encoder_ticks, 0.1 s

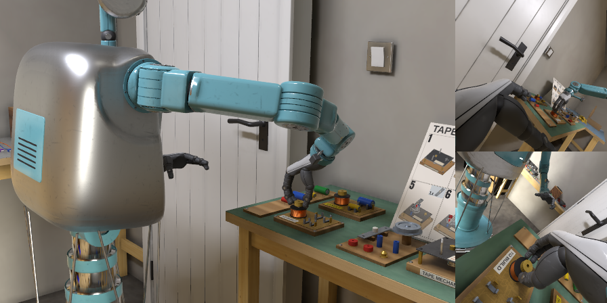R joints 91 58 -105 87 127 -58 -83, 466 -281 874, 0 -1 -100, -6 100 -1, 30, tips 15 24 125, 24 69 125, 7 69 125. L joints 17 55 -55 109 7 24 106, 362 84 901, -14 -98 -14, -97 17 -20, 96, tips 15 12 123, 21 -106 124, 4 -106 125. Torso joints 300. Base. Camera -603 -1310 1342, 61 76 -22, 78 -62 0
3085,2713,849,3032,3493,1384,1106,30,15,24,125,24,69,125,7,69,125,2239,2676,1425,3291,2130,2325,3258,96,15,12,123,21,-106,124,4,-106,125,300,0,0,2048

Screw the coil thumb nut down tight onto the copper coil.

3079,2592,858,2881,3506,1154,810,30,15,25,125,24,69,125,7,69,125,2239,2675,1424,3287,2130,2327,3258,96,15,12,123,21,-106,124,4,-106,125,301,0,0,2048
